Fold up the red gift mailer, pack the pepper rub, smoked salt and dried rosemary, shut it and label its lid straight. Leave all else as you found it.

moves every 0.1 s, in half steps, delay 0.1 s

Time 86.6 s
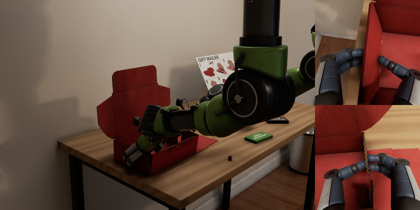C517 R511620557447570548567500575000t500493627i512507629m488507631e614545495 L479622507450577541565502576026t500529627i512486631m488486630e543544408

Rt500512496 L496504499497498503500
L498502499497498501500t500483492i500514492m500514493
L498502499500500500500t500483492i500514492m500514493
L499502497506506494500
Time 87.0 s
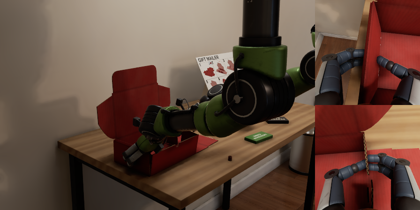C517 R511620557447570548567500575000t500493628i512507629m488507631e614545495 L479623507449576539564504576020t500526626i512489630m488488629e543544408

L501502498514516486500
L501500496520524479500
L501500496525528477500
L501500496524526479500
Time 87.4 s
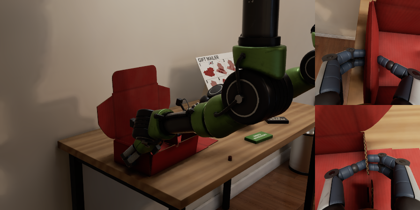C517 R511620557447570548567500575000t500493628i512507629m488507631e614545495 L479623506458577549571494570021t500527627i512489629m488489629e543544409

L501500496524524481500
L501500498518520485500t500480489i500512495m500511495
hold
L502500501
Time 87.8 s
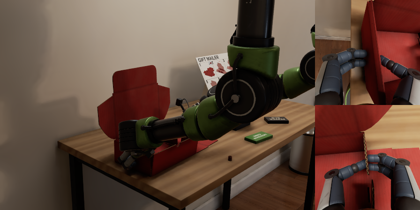C517 R511620557447570548567500575000t500493628i512507629m488507631e614545495 L479623506472574562577479560021t500529629i512491627m488491627e540545413

L502502501503502499500t500478487i500510496m500510497
L502502501500500500500
L502502501497498501500
hold
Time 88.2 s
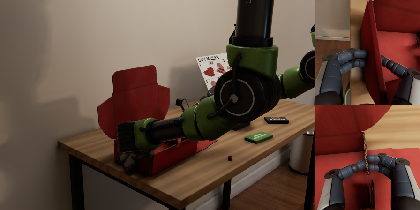C517 R511620557447570548567500575000t500493628i512507629m488507631e614545495 L479623506473573562577478560021t500529629i512491627m488491627e540545414

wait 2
Rt500512494
Li500510497m500510497
hold
L502502501500502500500
L502504501490494505500
L499506502478486509500
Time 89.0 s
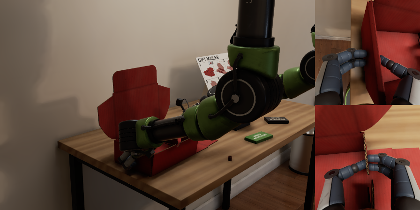C517 R511620557447570548567500575000t500493628i512507629m488507631e614545495 L480623506471574561577480561021t500528629i512490628m488490628e540545413

L499506502469480510500
L499508502466478513500
L497510501466476513500
L496510501465476515500
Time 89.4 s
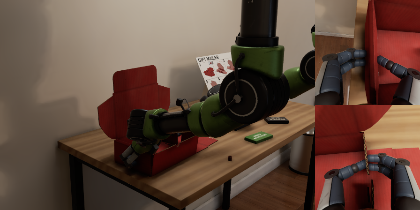C517 R511620557447570548567500575000t500493628i512507629m488507631e614545495 L480623506461580546571494570019t500526627i512490629m488490629e542544411

L494510500463476515500t500483491i500512495m500511495
L493512502463476515500
L491512501463474515500t500486494m500512494
L490512499465474515500
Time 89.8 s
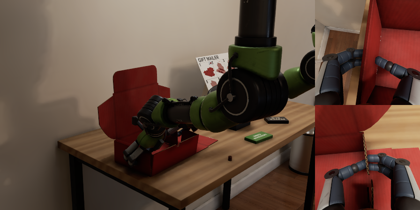C517 R512620557447570548567500575000t500493628i512507629m488507631e614545495 L480623506450583523561515578016t500523623i512489629m488490630e540544411

L492512499475480512500t500488497i500514492m500513491
hold
hold
hold
